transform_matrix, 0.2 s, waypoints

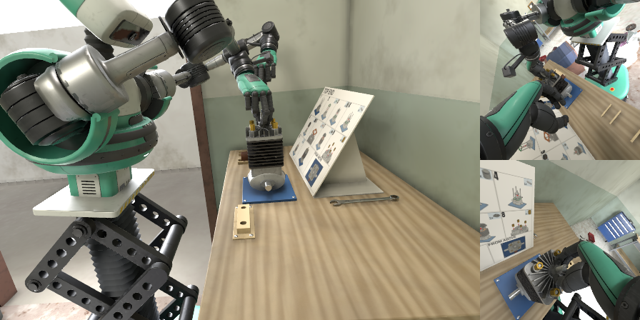R 416 98 211, -1 0 -100, 43 -90 -1, 14, tips 14 33 124, 24 64 126, 6 61 125, -10 42 56, -22 42 51. L 442 345 282, 0 0 -100, 34 94 0, 20, tips 15 -30 124, 24 -65 126, 7 -64 125, -10 -40 66, -21 -39 59. Base. Camera 374 -680 347, -4 95 -30, 100 1 -9
right matrix: 0.902 0.431 -0.008 0.416 0.431 -0.902 0.004 0.098 -0.005 -0.007 -1.000 0.211; gripper: 0.014; thumb: 0.014 0.033 0.124; index: 0.024 0.064 0.126; middle: 0.006 0.061 0.125; ring: -0.010 0.042 0.056; little: -0.022 0.042 0.051
left matrix: -0.942 0.336 0.000 0.442 0.336 0.942 -0.004 0.345 -0.002 -0.004 -1.000 0.282; gripper: 0.020; thumb: 0.015 -0.030 0.124; index: 0.024 -0.065 0.126; middle: 0.007 -0.064 0.125; ring: -0.010 -0.040 0.066; little: -0.021 -0.039 0.059
base: 0.000 0.000 0.000

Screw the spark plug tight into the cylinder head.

right matrix: 0.909 0.416 0.000 0.419 0.416 -0.909 0.006 0.100 0.002 -0.005 -1.000 0.213; gripper: 0.016; thumb: 0.014 0.031 0.123; index: 0.024 0.065 0.125; middle: 0.006 0.061 0.124; ring: -0.009 0.041 0.056
left matrix: -0.942 0.336 0.000 0.442 0.336 0.942 -0.005 0.345 -0.001 -0.005 -1.000 0.282; thumb: 0.015 -0.030 0.125
